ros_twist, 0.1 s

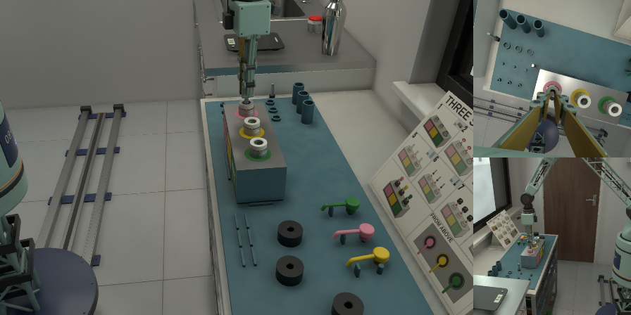R 770 -98 197, 0 0 -100, -6 -100 0, 13. Base. Camera 413 -1088 716, 26 77 -58, 95 -31 0

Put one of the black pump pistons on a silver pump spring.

twist: {linear: {x: -0.002, y: 0.003, z: 0.008}, angular: {x: 0.00, y: 0.00, z: 0.00}}
gripper: {position: 0.022}
cmd_vel: {linear: {x: 0.000, y: 0.000}, angular: {z: 0.00}}
